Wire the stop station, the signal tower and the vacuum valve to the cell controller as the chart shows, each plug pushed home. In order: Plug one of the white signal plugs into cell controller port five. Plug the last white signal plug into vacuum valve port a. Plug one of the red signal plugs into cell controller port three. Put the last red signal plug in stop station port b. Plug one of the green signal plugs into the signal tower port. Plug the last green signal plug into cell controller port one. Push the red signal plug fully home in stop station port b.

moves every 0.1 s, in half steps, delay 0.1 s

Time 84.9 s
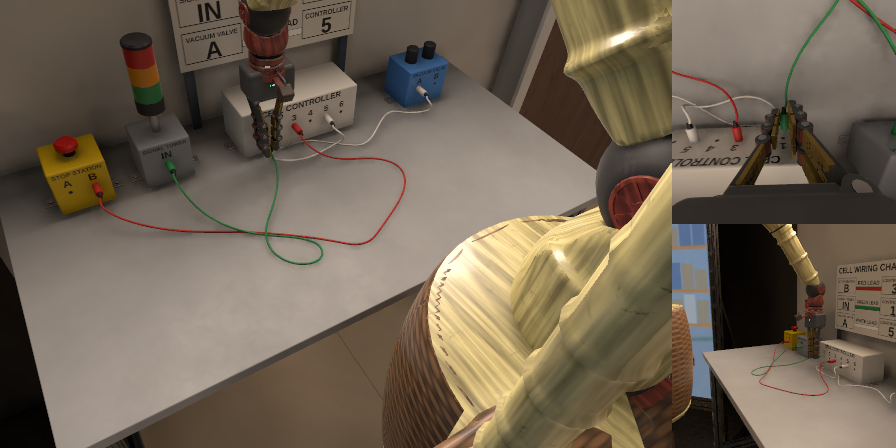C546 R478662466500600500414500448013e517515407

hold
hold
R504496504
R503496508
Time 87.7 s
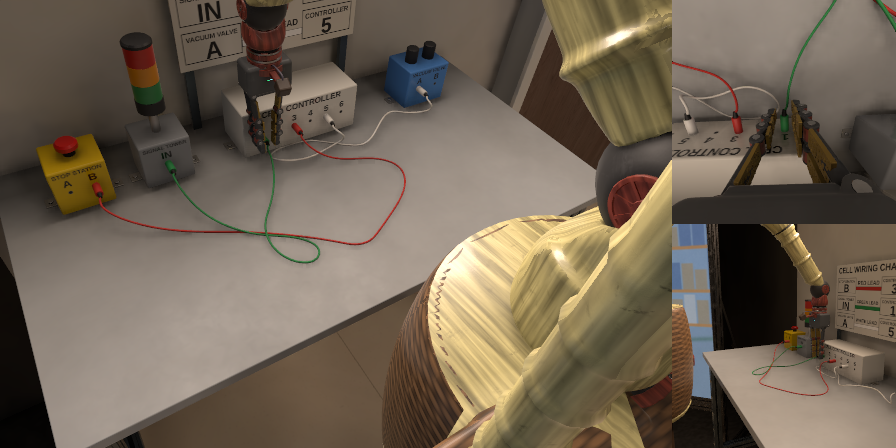C546 R477662471500600500414500448028e517517409

hold
R505486494
R511464487
R523450466
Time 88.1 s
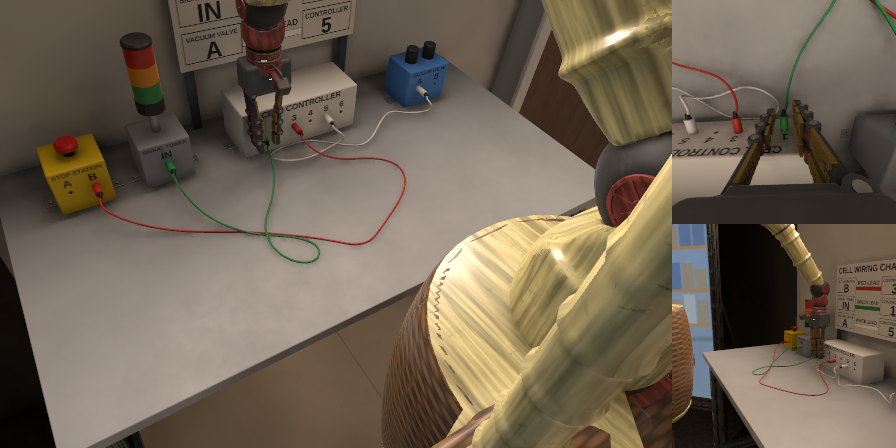C546 R477660470500600500414500448028e517514408

R542456438
R552460419
R552454417
R547452426
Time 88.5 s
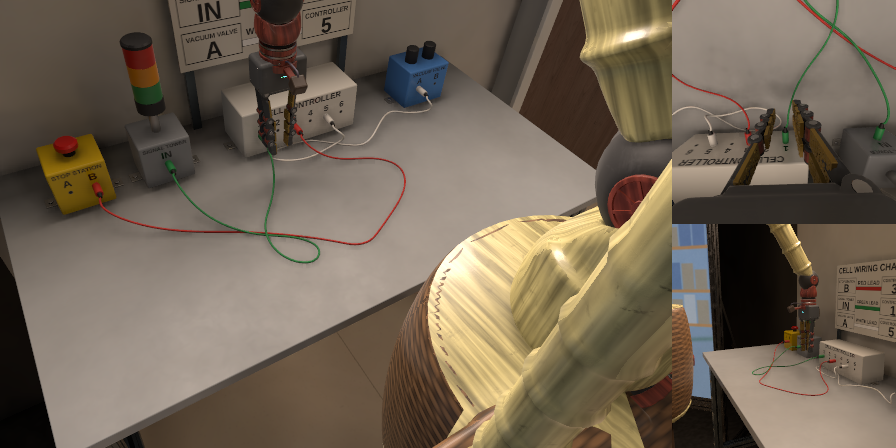C546 R486651455499600501414500448028e522499399

R538458439
R528468457
R519476472
R514486483
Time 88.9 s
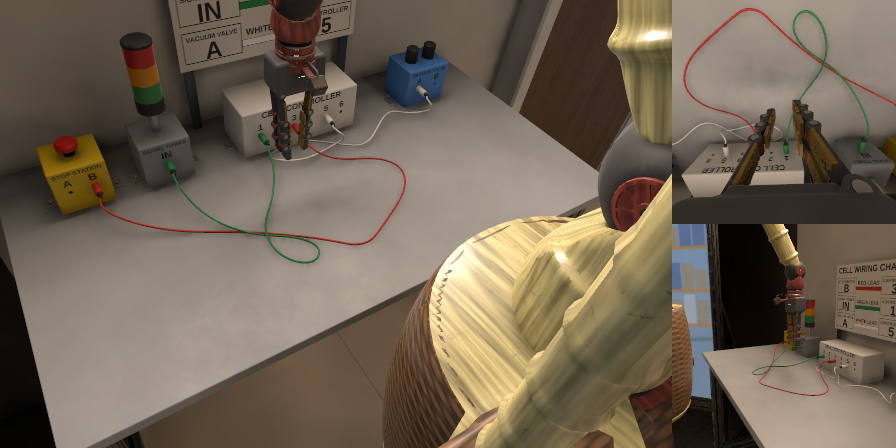C546 R492644445500600500414500448028e526490392

hold
hold
hold
R502496498
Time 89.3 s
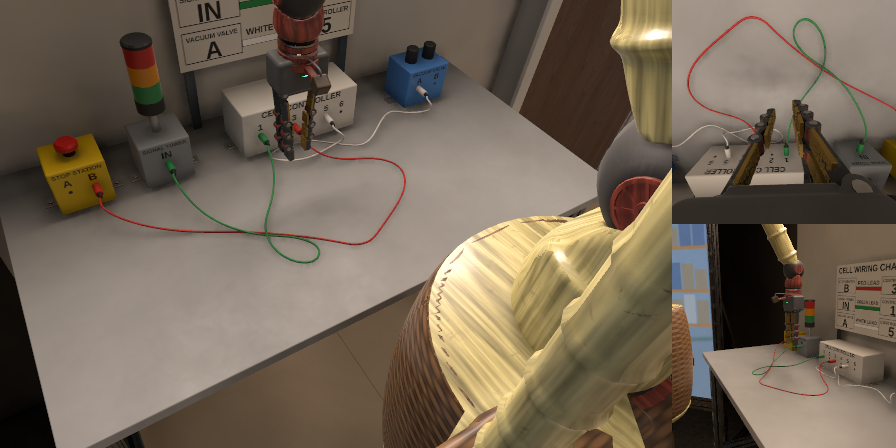C546 R493643444500600500414500448028e527489392

R498496498
R481496492
R457496488
R428496481
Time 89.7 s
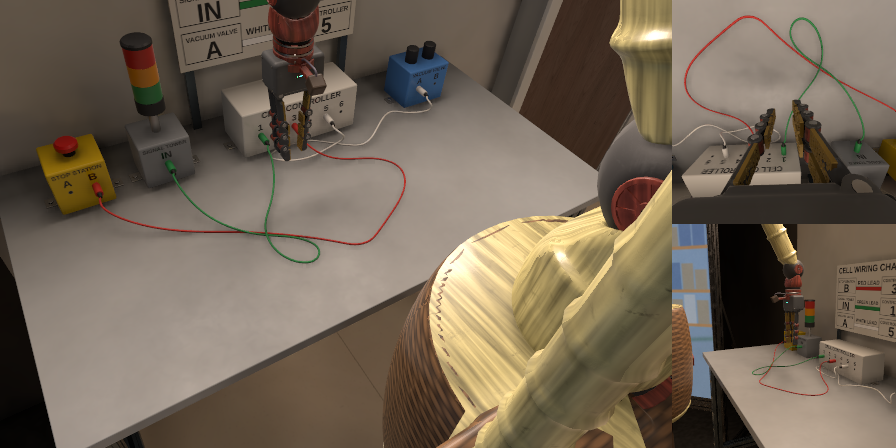C546 R488643443500600500414500448028e524490391

R408494477
R400494472
R400494474
R404494475
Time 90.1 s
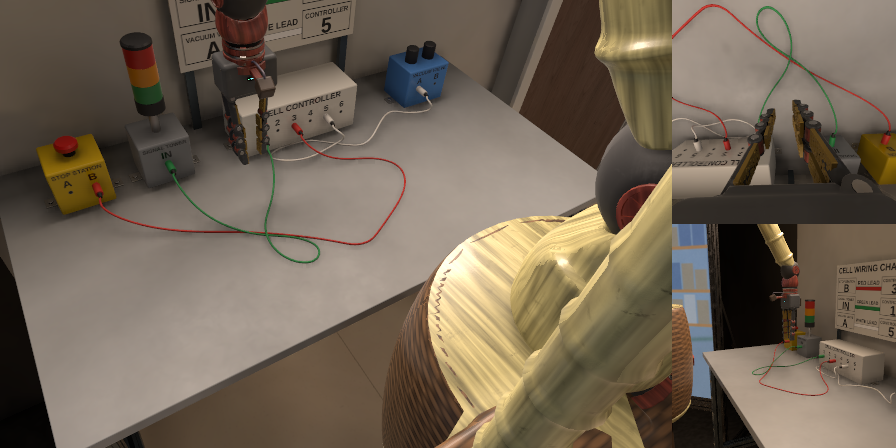C546 R467643438501600500414501448028e513493387

R404494475
R402494474
R402496474
R402494474
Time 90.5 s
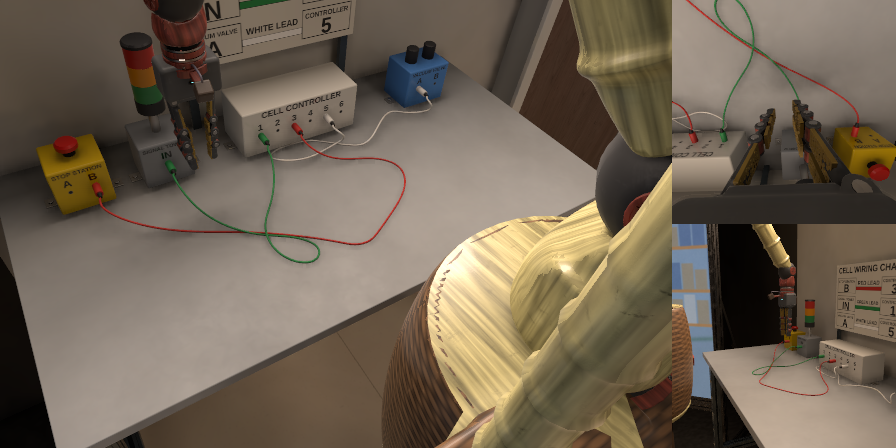C546 R446643433501600500414501448028e503499384

R402496472
R402498474
R404504477
R405518481
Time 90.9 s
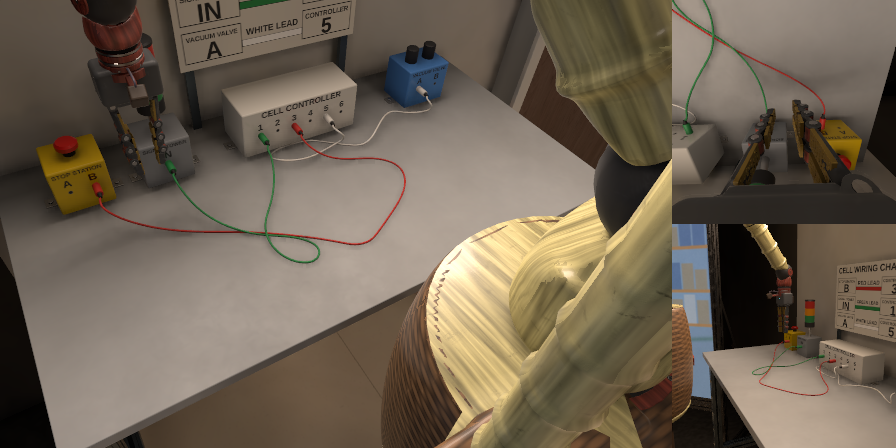C546 R424643428501600500414501448028e492508380

R411532485
R427540491
R446538497
R468528499
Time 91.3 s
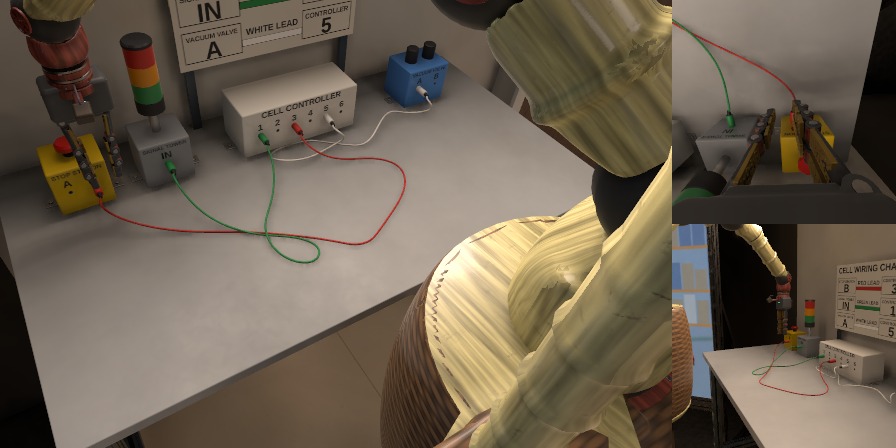C546 R407651426501600499414501448028e482523379

R484518500
R494506501
hold
R502498498
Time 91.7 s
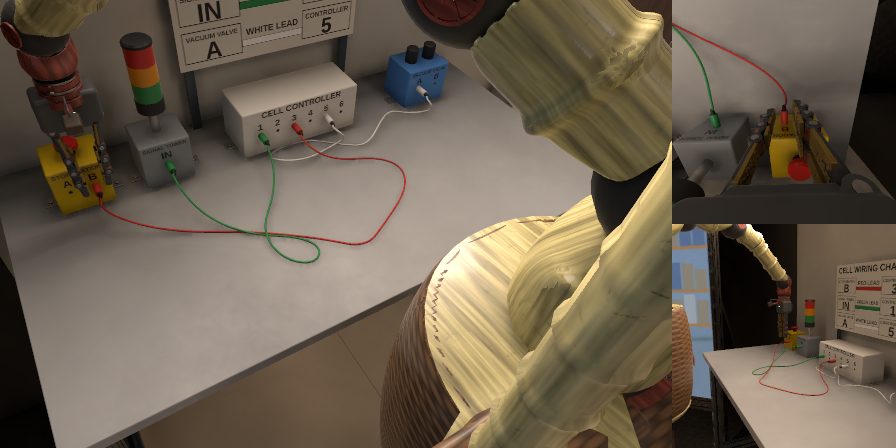C546 R405654426500600500414500448028e481527380

hold
hold
hold
R499508506
R497522512
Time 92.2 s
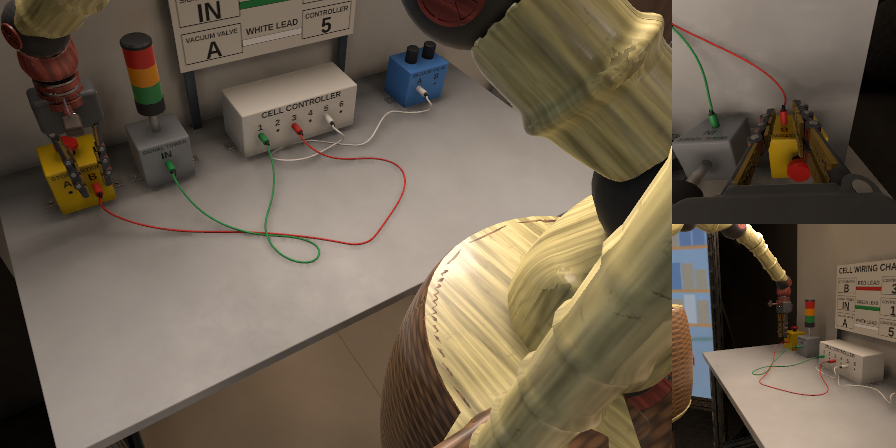C546 R404655426500600500414500448028e481528380

R499532510
R502528504
R504518500
R504508498
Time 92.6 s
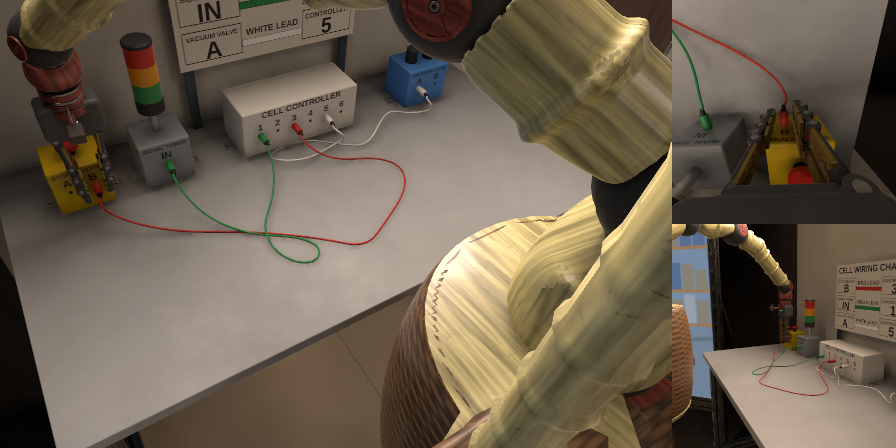C546 R403662428500600500414500448028e479534381

R504502496
hold
hold
R504496500500500500472
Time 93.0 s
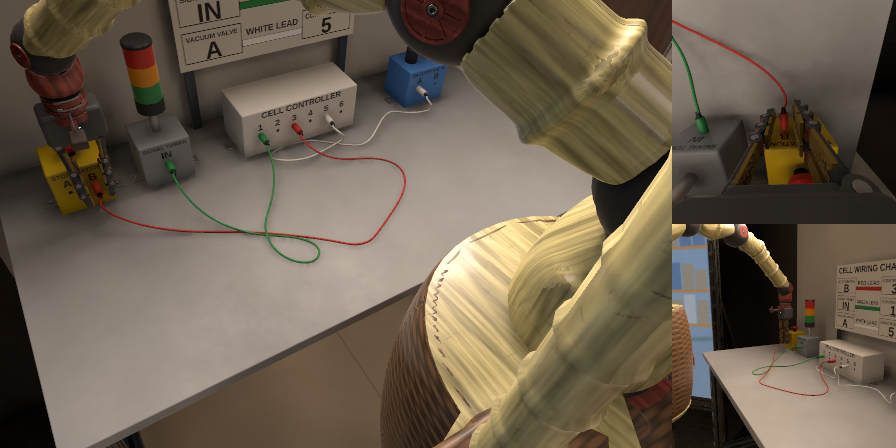C546 R404663428500600500414500448028e479535381

hold
hold
hold
hold
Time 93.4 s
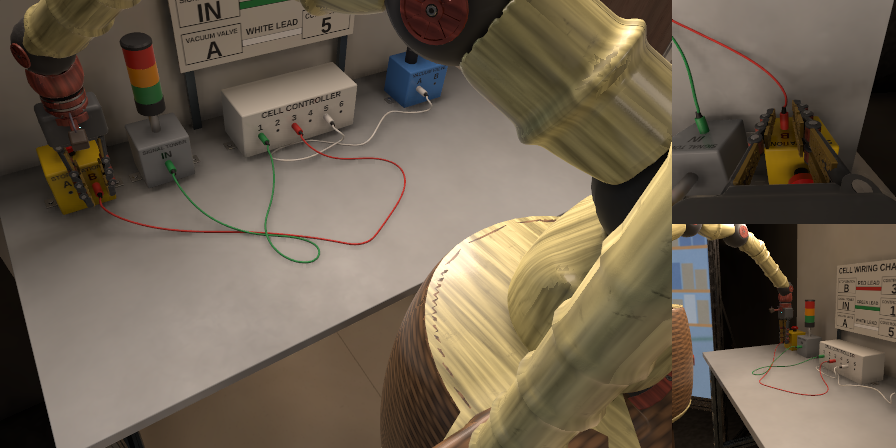C546 R404663428500600500414500448024e479535381

hold
hold
hold
hold
